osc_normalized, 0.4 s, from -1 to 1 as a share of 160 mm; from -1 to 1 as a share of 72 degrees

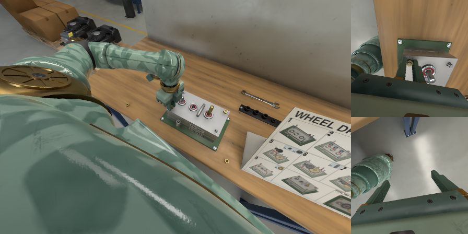R 120 -526 130, 0 -1 -100, 1 -100 1, 110. L 327 255 104, 0 0 -100, 100 -2 0, 16. Base. Head 40 60. Camera 105 44 539, 38 32 -87, 64 -77 0

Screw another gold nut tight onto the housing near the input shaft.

[0.000, 0.000, 0.000, 0.000, 0.000, 0.000, -1.00, 0.000, 0.000, 0.000, 0.000, 0.000, 0.000, 0.51, 0.000, 0.000, 0.000, 0.000, 0.000]
